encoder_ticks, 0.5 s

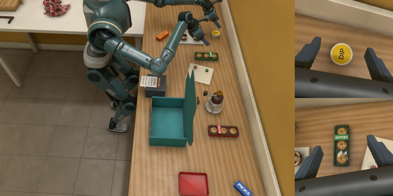R joints 70 21 -54 96 -143 91 44, 605 -76 179, 67 10 -73, 17 -99 2, 79. L joints 69 17 -46 59 -147 72 28, 733 183 111, 65 -1 -76, 0 -100 1, 79. Torso joints 389. Base. Camera 300 -1155 1054, -2 59 -81, 100 4 1
2839,2289,1438,3139,425,3084,2550,79,2830,2239,1525,2720,379,2867,2363,79,389,0,0,2048

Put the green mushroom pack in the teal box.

2877,2121,1405,2785,427,3046,2557,76,2830,2240,1525,2721,379,2867,2364,79,389,0,0,2048
